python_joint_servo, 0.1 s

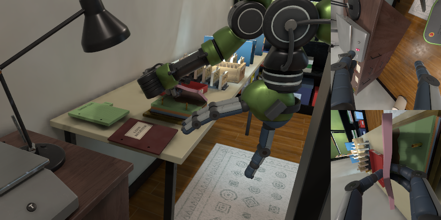R joints -1 3 56 -82 -111 -58, 327 -409 931, -30 -76 -58, 21 54 -82, 7, tips 0 -10 141, 12 14 144, -12 14 144. L joints -14 -49 136 1 -91 14, 233 219 1026, 59 -1 -81, -81 0 -59, 126, tips 0 75 145, 12 -74 147, -12 -74 147. Torso joints 838. Base. Camera 306 674 1286, 6 -92 -39, -100 -8 3
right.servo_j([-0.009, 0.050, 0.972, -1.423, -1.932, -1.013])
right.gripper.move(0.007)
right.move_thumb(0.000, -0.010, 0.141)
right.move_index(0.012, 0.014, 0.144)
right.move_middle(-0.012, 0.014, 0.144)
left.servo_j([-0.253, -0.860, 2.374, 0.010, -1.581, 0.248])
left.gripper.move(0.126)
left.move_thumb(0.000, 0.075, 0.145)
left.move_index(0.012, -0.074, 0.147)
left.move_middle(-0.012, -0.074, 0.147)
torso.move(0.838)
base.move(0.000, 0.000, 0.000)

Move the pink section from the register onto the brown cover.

right.servo_j([-0.016, 0.053, 0.967, -1.418, -1.937, -1.010])
right.gripper.move(0.000)
right.move_thumb(0.000, 0.000, 0.137)
right.move_index(0.012, 0.002, 0.140)
right.move_middle(-0.012, 0.003, 0.141)
